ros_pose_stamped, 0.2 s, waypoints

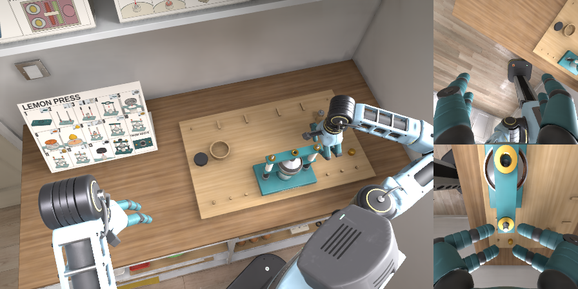R 286 -391 1074, -3 -5 -100, 87 -48 0, 29, tips 18 -22 109, 19 23 110, -19 18 109, -19 -18 109. L 412 260 1386, 0 0 -100, 0 -100 0, 112, tips 19 66 131, 19 -66 131, -19 -66 131, -19 66 131. Base. Camera 173 210 2047, 33 -32 -89, -69 -72 0
right_pose: {position: {x: 0.2864, y: -0.3911, z: 1.0739}, orientation: {x: 0.861, y: 0.507, z: -0.023, w: 0.014}}
right_gripper: {position: 0.0292}
right_thumb: {thumb_x: 0.0184, thumb_y: -0.0223, thumb_z: 0.1089}
right_index: {index_x: 0.0186, index_y: 0.0231, index_z: 0.1098}
right_middle: {middle_x: -0.0186, middle_y: 0.0176, middle_z: 0.1090}
right_ring: {ring_x: -0.0186, ring_y: -0.0180, ring_z: 0.1090}
left_pose: {position: {x: 0.4118, y: 0.2605, z: 1.3860}, orientation: {x: -1.000, y: 0.000, z: 0.000, w: 0.000}}
left_gripper: {position: 0.1117}
left_thumb: {thumb_x: 0.0186, thumb_y: 0.0661, thumb_z: 0.1311}
left_index: {index_x: 0.0186, index_y: -0.0661, index_z: 0.1310}
left_middle: {middle_x: -0.0186, middle_y: -0.0661, middle_z: 0.1310}
left_ring: {ring_x: -0.0186, ring_y: 0.0661, ring_z: 0.1310}
base: {forward: 0.0000, left: 0.0000, turn_left: 0.000}

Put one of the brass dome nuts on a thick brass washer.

right_pose: {position: {x: 0.2854, y: -0.3911, z: 1.0913}, orientation: {x: 0.863, y: 0.504, z: -0.024, w: 0.014}}
right_gripper: {position: 0.0346}
right_thumb: {thumb_x: 0.0184, thumb_y: -0.0246, thumb_z: 0.1091}
right_index: {index_x: 0.0186, index_y: 0.0258, index_z: 0.1102}
right_middle: {middle_x: -0.0186, middle_y: 0.0249, middle_z: 0.1095}
right_ring: {ring_x: -0.0186, ring_y: -0.0254, ring_z: 0.1095}
